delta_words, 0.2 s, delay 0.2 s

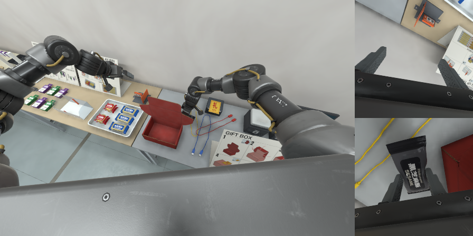R 60 714 455, -14 99 3, -45 -3 -89, 48. L -310 446 540, 16 79 59, -99 12 10, 110. Base. Camera 798, 0 86 52, 100 0 0

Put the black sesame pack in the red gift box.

R right 1 up 4 tipaway 0 close 1 L right 0
